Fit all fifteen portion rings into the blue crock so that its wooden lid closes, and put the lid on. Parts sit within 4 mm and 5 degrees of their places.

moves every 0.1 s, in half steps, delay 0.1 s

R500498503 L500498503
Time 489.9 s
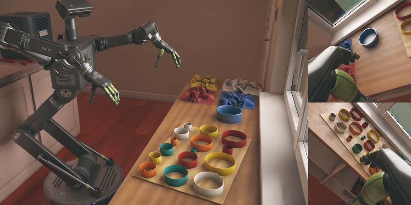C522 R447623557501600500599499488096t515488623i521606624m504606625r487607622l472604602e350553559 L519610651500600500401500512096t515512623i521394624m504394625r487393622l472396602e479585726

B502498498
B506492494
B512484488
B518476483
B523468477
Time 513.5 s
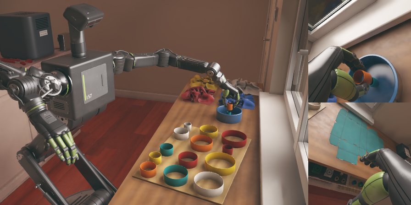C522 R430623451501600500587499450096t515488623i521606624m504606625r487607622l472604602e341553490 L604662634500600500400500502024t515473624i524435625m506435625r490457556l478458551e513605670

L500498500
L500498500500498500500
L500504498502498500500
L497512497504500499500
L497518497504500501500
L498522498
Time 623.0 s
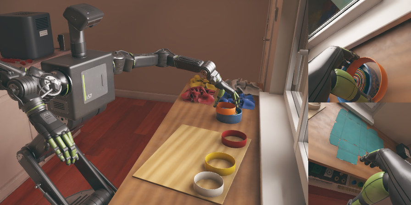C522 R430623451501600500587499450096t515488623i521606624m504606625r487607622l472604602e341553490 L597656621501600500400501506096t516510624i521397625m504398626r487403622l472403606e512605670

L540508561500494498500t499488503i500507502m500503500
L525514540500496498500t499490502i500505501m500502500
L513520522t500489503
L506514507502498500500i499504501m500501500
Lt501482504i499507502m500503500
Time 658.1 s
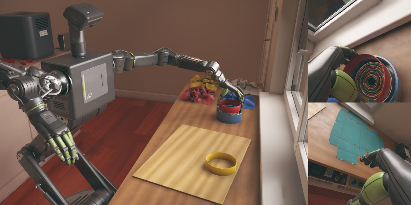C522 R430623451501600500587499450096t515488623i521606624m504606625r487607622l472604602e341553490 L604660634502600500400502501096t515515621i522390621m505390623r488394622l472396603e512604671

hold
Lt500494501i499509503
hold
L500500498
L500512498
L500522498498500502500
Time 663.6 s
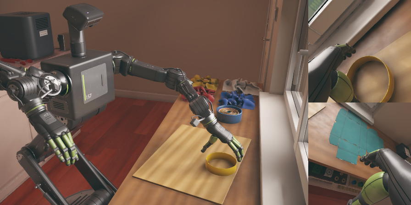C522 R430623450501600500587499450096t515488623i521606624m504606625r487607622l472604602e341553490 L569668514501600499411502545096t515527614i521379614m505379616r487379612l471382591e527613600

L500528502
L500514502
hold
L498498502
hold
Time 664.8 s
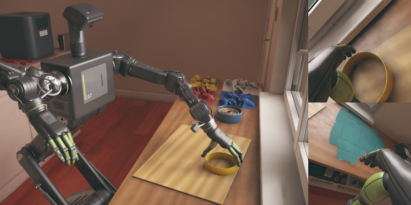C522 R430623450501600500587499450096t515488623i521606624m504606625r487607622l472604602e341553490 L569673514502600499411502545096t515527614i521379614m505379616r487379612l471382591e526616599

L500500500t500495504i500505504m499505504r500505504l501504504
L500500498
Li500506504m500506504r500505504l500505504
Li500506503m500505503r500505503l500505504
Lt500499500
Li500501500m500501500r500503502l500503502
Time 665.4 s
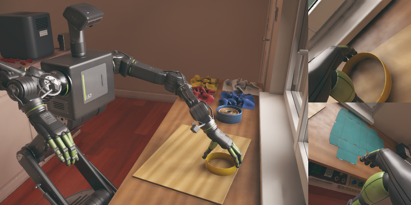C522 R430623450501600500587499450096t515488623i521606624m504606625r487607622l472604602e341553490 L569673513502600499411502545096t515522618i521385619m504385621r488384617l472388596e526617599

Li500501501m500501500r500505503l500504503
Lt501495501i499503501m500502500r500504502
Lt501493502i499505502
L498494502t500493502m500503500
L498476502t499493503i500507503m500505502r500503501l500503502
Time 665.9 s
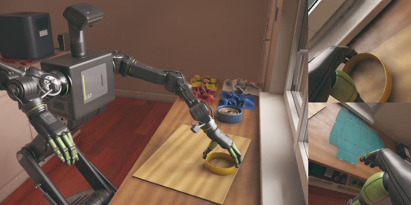C522 R430623450501600500587499450096t515488623i521606624m504606625r487607622l472604602e341553490 L569673513502600499411502545096t516520618i521387620m504387621r488390620l472393600e526617599

L501454504i500508503m500506502
L504434518t498494502r500502501
L510424537500496500500e516458535
L519442568500492500500t498495501i500506502m500505501
L526470593500490500500t498497500i500505502r500502501
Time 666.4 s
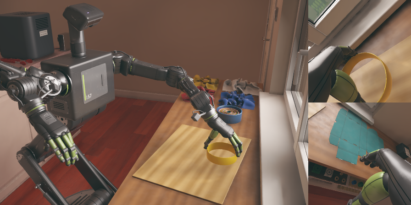C522 R430623450501600500587499450096t515488623i521606624m504606625r487607622l472604602e341553490 L570660517502600499410502544096t515519619i521387620m504387622r487391621l472396602e528610604

L531488606500490502500m501504501
L531496608500488502500t498496501i500507503r500503501
L531498606500488500500t498494502m500505501e498496584
L528500604500490500500t499493502e493490583
L529498606500490500500
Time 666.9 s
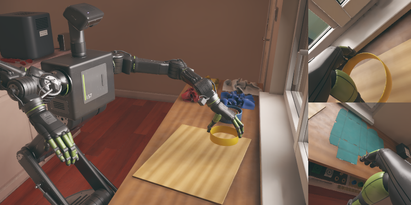C522 R430623450501600500587499450096t515488623i521606624m504606625r487607622l472604602e341553490 L578656545502600499406502534096t514520618i522388620m504388622r487392621l472396602e530608627

L531498608500488500500t499494502
L531500606500488502500
L531500606500488502500
L531498606500488500500t498496501i500505502m500503501
L530498604500488500500t498498500i500504502e474490561
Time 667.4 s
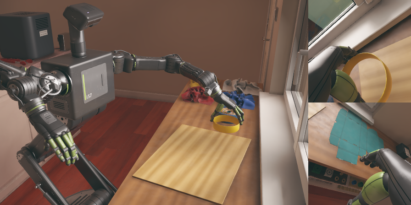C522 R430623450501600500587499450096t515488623i521606624m504606625r487607622l472604602e341553490 L587656574502600499403502524096t515519619i522387620m504388622r487392621l472396602e525607648

L530498604502488500500t498500500r501502500e475486554
L531498606502488500500t499500499i500503501m500502500r501501500e475488548
L531498606500488500500t499500500
L530498604500488500500i499501500r500499500
L530500604500490500500t500497501i499502501
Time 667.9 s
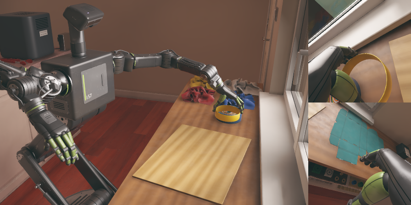C522 R430623451501600500587499450096t515488623i521606624m504606625r487607622l472604602e341553490 L594656601502600500401502514096t514521618i522388621m504388622r488392621l472396602e518605663

L530500602500490500500t501493503i499504502m500502501r500501500
L526502593500490500500t501492503i500505502m501503501r500503501
L523504577500490500500i500507503m501505502l500501501
L516512554t499496501i500506502r500502500
L508520529502496498500t498498500i500505502m500504501r500502501
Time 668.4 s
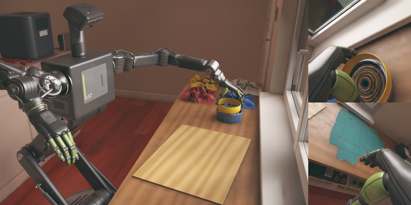C522 R430623451501600500587499450096t515488623i521606624m504606625r487607622l472604602e341553490 L603657630501600500400501503096t516519619i521387620m504387622r488391621l472396602e512604670

L505514513t498499500i500504502m500504501
Lt498499500m500503501r500501500
Lt499499500i500503501r500502501
Lt499499500
Li499502500r500501500
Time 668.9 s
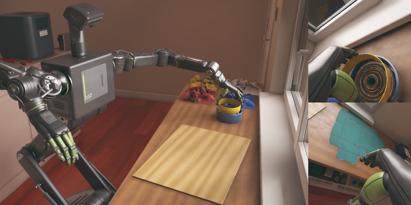C522 R430623451501600500587499450096t515488623i521606624m504606625r487607622l472604602e341553490 L604660635502600500400502501096t515521618i522388621m504388623r488392621l472397603e512605671

Lm500502500r500501500
L500498498
L499498496t500496501i500502501
Lt500493503i500503502
Lt500491503i500505502m500503501
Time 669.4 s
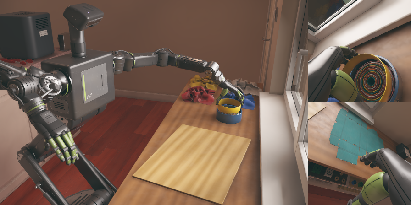C522 R430623451501600500587499450096t515488623i521606624m504606625r487607622l472604602e341553490 L604660634502600500400502501096t515521618i521388621m504388623r487392621l472397603e512605671

Lt499492503m500504501r500502501
Lt498496501i499505502
L500498498496500501500t498499500i499504502m501504501
L499498496490500500500t498500500r501503501
L500500498489500498500t498500500i500503501m501503501
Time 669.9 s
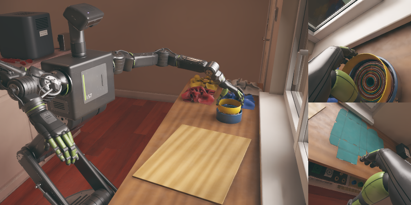C522 R430623451501600500587499450096t515488623i521606624m504606625r487607622l472604602e341553490 L604660634502600498400502501096t515520619i521387621m504388623r487392621l472397603e512605671

L500504498494500499500
L500508498t499499500m500502500r500501500
L500512498t500499500
L500516498
L500518498
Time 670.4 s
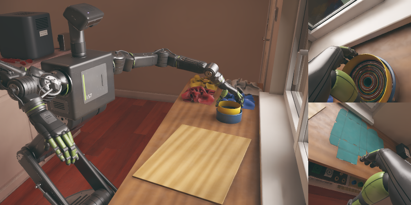C522 R430623451501600500587499450096t515488623i521606624m504606625r487607622l472604602e341553490 L604662633503600494400503501096t514522618i522388621m504388623r488392621l472397603e511605672

L498518498
L500514500
L500508500
hold
Lt501498501
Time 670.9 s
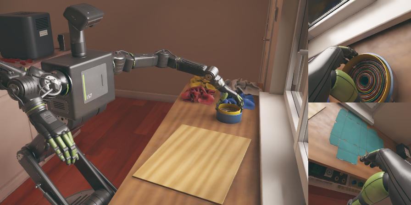C522 R430623451501600500587499450096t515488623i521606624m504606625r487607622l472604602e341553490 L604666633502600494400503501096t514522618i522388621m504388623r488392621l472397603e512607671

hold
hold
Lt500499500i500501500m500501500
L500496500t499500500i500501500m500501500r500501500
Lt499502499i500498499m500498499r500498499l500499499
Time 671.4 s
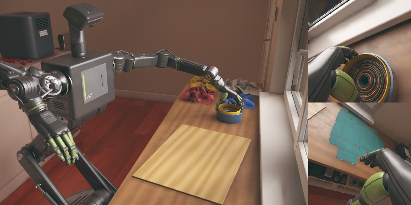C522 R430623451501600500587499450096t515488623i521606624m504606625r487607622l472604602e341553490 L604666633503600494400503501096t515522618i522388621m504388622r488392621l472397603e512607671

L500494498t501504497i500496497m500496497r500495498l500497498
L500484498t504508494i500489492m500489492r500487492l500490493
L500472500t499506496i500491494r500490493l499485489
L500464500t498502498i500494496m500494496r500493494e497484505
L500462498r500495496
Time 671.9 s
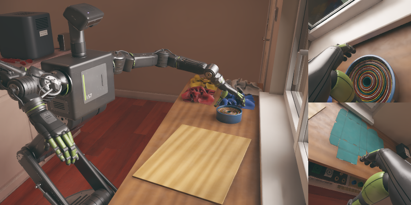C522 R430623451501600500587499450096t515488623i521606624m504606625r487607622l472604602e341553490 L604662633503600494400503501096t516530613i522378614m504378615r487381614l472387596e511606671

L500464498t500499500i499500500l500496496
L500464498
L500464500l500498498
L500466500
L500478498
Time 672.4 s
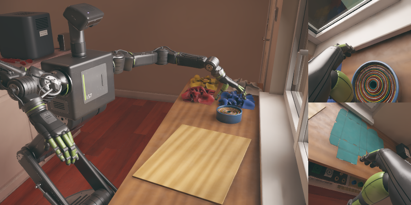C522 R430623451501600500587499450096t515488623i521606624m504606625r487607622l472604602e341553490 L604653633502600494400503501096t514528614i521378614m504378615r487377611l472382592e511603672

hold
hold
L500500500
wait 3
L500498500
hold
L500498500
hold
hold
B500502502
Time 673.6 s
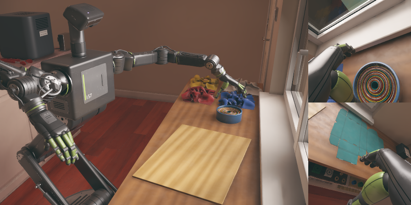C522 R430623451501600500587499450096t515488623i521606624m504606625r487607622l472604602e341553490 L604651634502600494400502501096t514528614i521378614m504378615r487377611l471382591e511602672

B501509507
B501520515
B501530522
B501539529
B502547535
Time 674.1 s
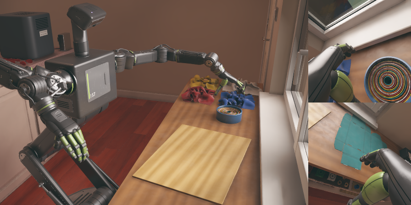C522 R439623457501600500589499454096t515488623i521606624m504606625r487607622l472604602e349553493 L605650647503600495400503497096t514528614i521378614m504378615r487377611l471382591e511602683

B502553540
B502557543
B501559545
B501559545
B501559544
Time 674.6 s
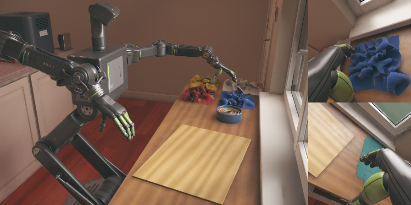C522 R472623489501600500595499468096t515488623i521606624m504606625r487607622l472604602e377553510 L607651702503600495402502481096t514528614i521378614m504378615r487377611l471382591e508602722

B502557542
B502551539
B501544534
B501536527
B501528521
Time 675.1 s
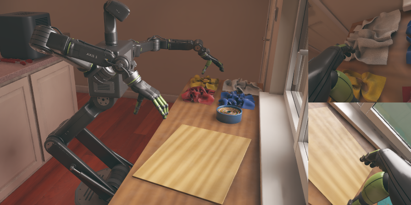C522 R500622525501600500599499483096t515488623i521606624m504606625r487607622l472604602e402553530 L600652757504600495406502466096t514528614i521378614m504378615r487377611l471382591e499602760

B501517513
B501507506
hold
hold
hold
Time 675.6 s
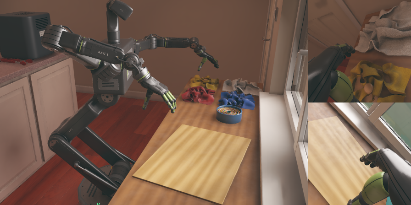C522 R506623535501600500599499488096t515488623i521606624m504606625r487607622l472604602e409553537 L596651771505600495408502462096t514528614i521378614m504378615r487377611l471382591e495602771

hold
hold
hold
hold
hold
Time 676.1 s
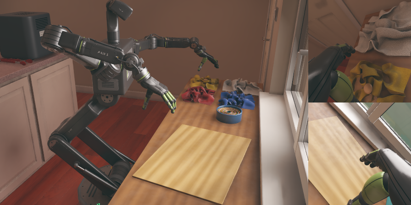C522 R506623535501600500599499488096t515488623i521606624m504606625r487607622l472604602e409553537 L596651771505600495407502462096t514528614i521378614m504378615r487377611l471382591e495602771

L500506510502492502500t501494504i500512508m500511507r500510507l500510509
L500514522502482502500t501488507i500513508m500512508r500512508l500512509
L501518527503478505500i500514509m500512508r500512508l500512509
L501518529503478505500t500493504i500513506m500512505r500512505l501512507
L500520531503478505500i500512504m500512503r500512503l500510505
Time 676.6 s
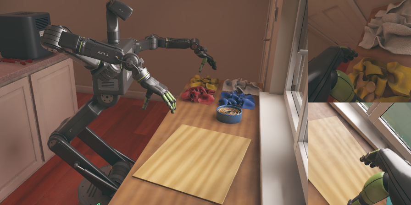C522 R506623535501600500599499488096t515488623i521606624m504606625r487607622l472604602e409553537 L596654775503600497412501452096t515519619i521390622m504389623r487388619l472395602e497603770

L501524529504478503500t500497502i500511502m500512501r500511501l500511505
L500528520504482503500t500492503i500513500m500512500r500513500l500512503
L499528514504488503500t500489503i500511500m500512500r500512500l500513501
L501516506502494500500t500489502i500511500m500512500r500512500l500507500
Lt500489501i500511500m500512500r500512500l499503500
